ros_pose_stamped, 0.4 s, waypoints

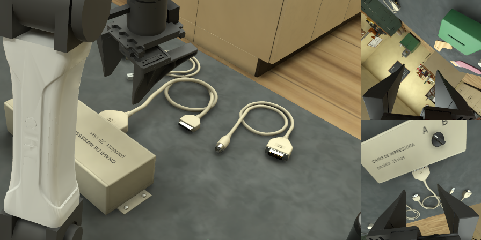R 312 -115 111, 9 6 -99, 4 100 6, 75. L 354 305 131, 91 -21 -37, -1 86 -52, 75. Camera -89 -643 574, 56 55 -62, 75 -65 10
right_pose: {position: {x: 0.3121, y: -0.1152, z: 0.1109}, orientation: {x: 0.022, y: 0.998, z: 0.030, w: 0.042}}
right_gripper: {position: 0.0750}
left_pose: {position: {x: 0.3542, y: 0.3054, z: 0.1305}, orientation: {x: -0.149, y: 0.813, z: -0.224, w: 0.516}}
left_gripper: {position: 0.0750}

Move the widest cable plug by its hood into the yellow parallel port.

right_pose: {position: {x: 0.3118, y: -0.1011, z: 0.1036}, orientation: {x: -0.066, y: 0.997, z: 0.001, w: 0.031}}
